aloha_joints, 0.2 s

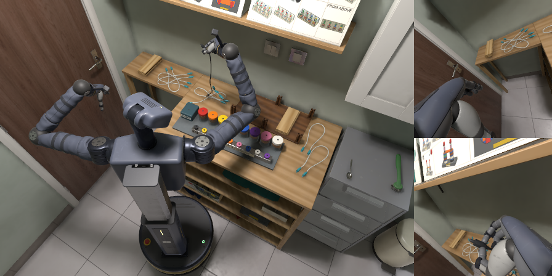R joints 82 47 -23 100 73 -91 80, 562 -231 1355, 29 77 -57, 94 -35 0, 1, tips 18 35 106, 18 57 108, 7 45 63, -10 43 56, -22 42 50. L joints 75 76 -39 131 81 -97 49, 420 307 1149, 0 0 -100, -100 0 0, 96, tips 15 12 123, 21 -106 124, 4 -106 125, -13 -107 122, -28 -104 102. Torso joints 695. Base. Camera -589 -272 2204, 58 2 -81, 0 -100 -3
[1.303, 1.323, -0.674, 2.282, 1.420, -1.697, 0.856, 1.00, 0.015, 0.012, 0.123, 0.021, -0.106, 0.124, 0.004, -0.106, 0.125, -0.013, -0.107, 0.122, -0.028, -0.104, 0.102, 1.437, 0.817, -0.407, 1.743, 1.282, -1.584, 1.395, 0.01, 0.018, 0.035, 0.106, 0.018, 0.057, 0.108, 0.007, 0.045, 0.063, -0.010, 0.043, 0.056, -0.022, 0.042, 0.050, 0.695, 0.000, 0.000, 0.000]

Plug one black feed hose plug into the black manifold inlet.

[1.302, 1.324, -0.673, 2.282, 1.421, -1.696, 0.855, 1.00, 0.015, 0.012, 0.123, 0.021, -0.106, 0.124, 0.004, -0.106, 0.125, -0.013, -0.107, 0.122, -0.028, -0.104, 0.102, 1.589, 0.755, -0.442, 1.622, 1.275, -1.655, 1.376, 0.00, 0.019, 0.050, 0.097, 0.022, 0.041, 0.097, 0.007, 0.045, 0.063, -0.010, 0.043, 0.056, -0.021, 0.041, 0.051, 0.695, 0.000, 0.000, 0.000]
